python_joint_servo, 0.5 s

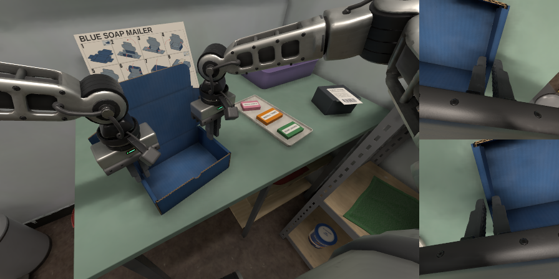R joints 105 36 -116 97 -80 72 -142, 464 -165 92, 1 0 -100, -32 95 0, 11. L joints 109 19 -117 106 -77 66 -81, 391 46 93, 0 0 -100, -33 95 0, 11. Torso joints 397. Base. Head -20 46. Camera 116 -28 451, 66 -24 -72, -34 -94 0
right.servo_j([1.835, 0.628, -2.030, 1.692, -1.393, 1.250, -2.485])
right.gripper.move(0.011)
left.servo_j([1.902, 0.335, -2.046, 1.849, -1.349, 1.149, -1.419])
left.gripper.move(0.011)
torso.move(0.397)
base.move(0.000, 0.000, 0.000)
head.move(-0.349, 0.798)

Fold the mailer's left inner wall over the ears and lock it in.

right.servo_j([1.836, 0.626, -2.027, 1.688, -1.388, 1.256, -2.488])
right.gripper.move(0.000)
left.servo_j([1.906, 0.338, -2.043, 1.852, -1.345, 1.152, -1.413])
left.gripper.move(0.000)
head.move(-0.348, 0.797)
